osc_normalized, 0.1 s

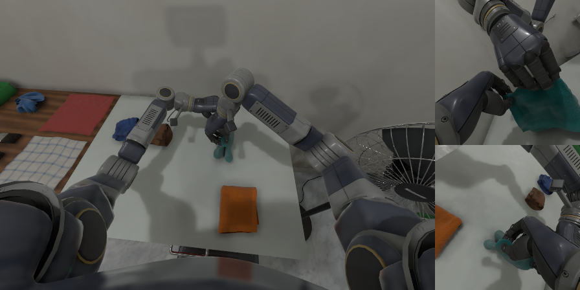R 442 14 935, 0 -37 -93, 0 93 -37, 3, tips 16 40 123, 21 58 125, 4 58 124, -13 54 121, -28 55 109. L 545 17 936, 2 -63 -77, -3 77 -63, 2, tips 16 -41 122, 22 -59 125, 4 -58 125, -13 -53 122, -28 -55 110. Base. Head 5 57. Camera 104 7 1431, 54 5 -84, 9 -100 0

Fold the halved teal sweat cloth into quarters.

[-0.005, -0.005, -0.005, -0.034, 0.003, -0.003, 1.00, 0.000, 0.000, 0.000, 0.000, 0.000, 0.000, 0.000, 0.000, 0.000, 0.000, 0.000, 0.000, 0.000, 0.000, 0.000, -0.006, -0.006, -0.002, -0.056, 0.008, 0.005, 1.00, 0.000, 0.000, 0.000, 0.000, 0.000, 0.000, 0.000, 0.000, 0.000, 0.000, 0.000, 0.000, 0.000, 0.000, 0.000, 0.000, 0.000, 0.000, 0.000, 0.000]
